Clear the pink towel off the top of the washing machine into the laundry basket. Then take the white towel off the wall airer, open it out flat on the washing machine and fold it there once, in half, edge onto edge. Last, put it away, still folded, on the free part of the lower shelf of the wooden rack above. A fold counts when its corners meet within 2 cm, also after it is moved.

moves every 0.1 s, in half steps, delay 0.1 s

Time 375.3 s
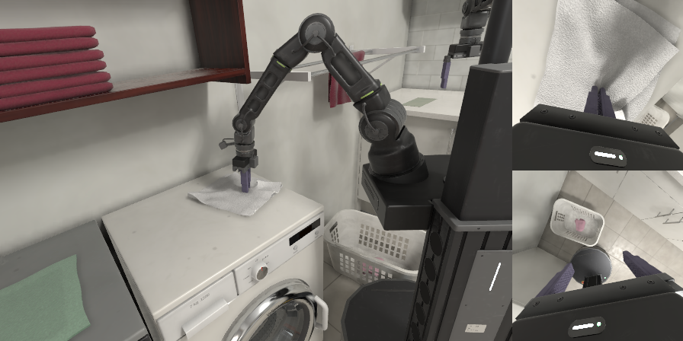C525 R696564520500600500599500489110e677489438 L479630470491599504540500592005e543503452

L500498503
L500498500
hold
hold
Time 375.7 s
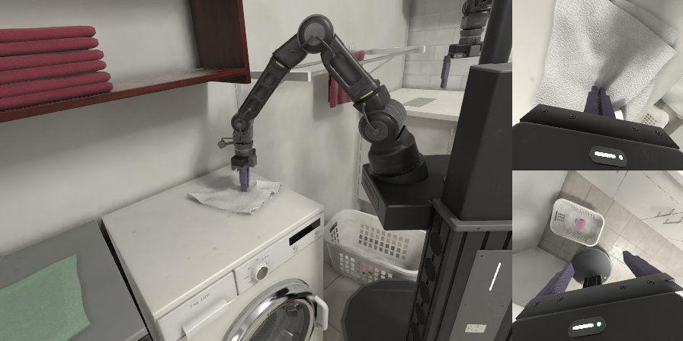C525 R696564520500600500599500489110e677489438 L477630471490599505540500592005e543503453

L500498500501502502500
L500498503501504502500
L498498507501510502500
L495500512501514502500
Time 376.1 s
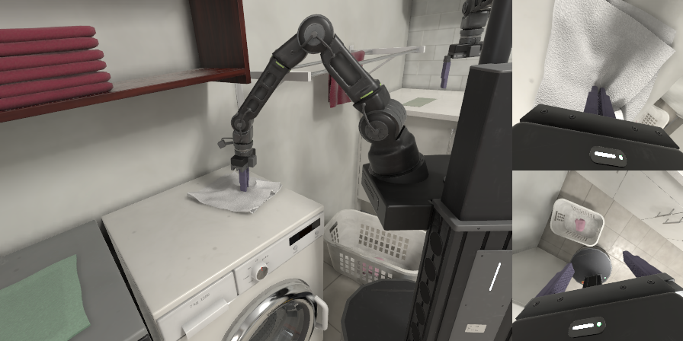C525 R696564520500600500599500489110e677489438 L477630472490599505542499591005e543503453

L491500515503518503500
L491500515504520505500
L491498515504518505500
L495498512503516503500
